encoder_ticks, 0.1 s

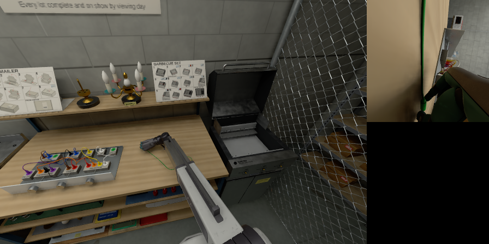R joints -9 74 255 70 -63 -163, 815 299 13, 68 48 -55, -56 83 3, 7, tips 15 29 122, 15 66 123, 6 36 87, -9 31 79, -19 32 70. Torso joints 692. Base. Camera 38 152 825, 77 -18 -61, -23 -97 0
1942,2892,255,2842,1329,198,7,15,29,122,15,66,123,6,36,87,-9,31,79,-19,32,70,692,0,0,2048

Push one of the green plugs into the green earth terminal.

1942,2889,257,2843,1331,196,7,15,29,122,15,66,123,6,36,87,-9,31,77,-17,32,71,692,0,0,2048
